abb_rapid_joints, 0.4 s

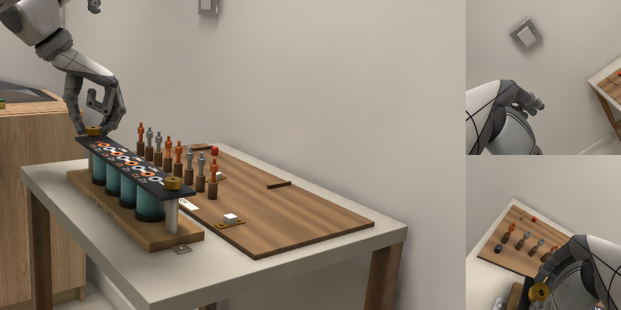R joints 118 33 -90 114 -99 84 -61, 472 40 103, 0 1 -100, 97 -23 -1, 23, tips 15 31 134, 26 70 135, 7 71 135, -11 47 61. L joints 78 90 -36 125 91 -92 57, 539 343 305, 0 0 -100, -100 0 0, 104, tips 9 10 133, 25 -112 135, 6 -113 135, -11 -113 131. Torso joints 587. Base. Camera 111 -868 343, 58 76 -28, 81 -59 7
T_ROB_R: MoveAbsJ [118.3,33.2,-90.5,113.5,-98.6,84.2,-61.4], vmax, fine, tool0;
T_ROB_R: g_MoveTo 23.2;
T_ROB_R: Set_thumb [15.4,31.3,134.5];
T_ROB_R: Set_index [25.6,70.2,134.7];
T_ROB_R: Set_middle [6.9,71.2,135.1];
T_ROB_R: Set_ring [-10.8,46.5,60.6];
T_ROB_L: MoveAbsJ [77.5,90.0,-35.8,125.4,91.3,-91.7,56.7], vmax, fine, tool0;
T_ROB_L: g_MoveTo 103.7;
T_ROB_L: Set_thumb [8.8,10.0,133.1];
T_ROB_L: Set_index [24.9,-112.4,134.9];
T_ROB_L: Set_middle [6.5,-112.6,135.3];
T_ROB_L: Set_ring [-11.3,-113.2,131.3];
Set_torso [587.5];
Set_base [0.0,0.0,0.0];

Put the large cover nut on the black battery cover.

T_ROB_R: MoveAbsJ [119.8,22.5,-96.2,95.2,-77.3,100.2,-27.6], vmax, fine, tool0;
T_ROB_R: g_MoveTo 8.3;
T_ROB_R: Set_thumb [14.5,48.8,129.3];
T_ROB_R: Set_index [24.6,64.6,132.9];
T_ROB_R: Set_middle [6.4,63.0,131.9];
T_ROB_R: Set_ring [-10.8,46.6,60.6];
T_ROB_L: MoveAbsJ [77.5,89.9,-35.8,125.5,91.3,-91.7,56.9], vmax, fine, tool0;
Set_torso [588.3];
Set_base [0.0,-0.1,0.0];
